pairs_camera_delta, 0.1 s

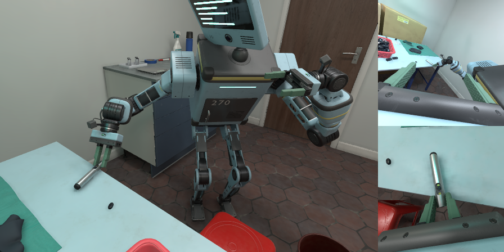R -337 142 783, -18 96 -20, -97 -13 21, 23. L 294 -143 697, -99 10 -11, -15 -64 76, 110. Camera 1222, 3 -90 -44

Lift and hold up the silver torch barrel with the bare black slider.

R: rotation rx=-0.1 ry=+0.0 rz=+0.0 grip=-23 | L: position x=+0 y=+0 z=+0
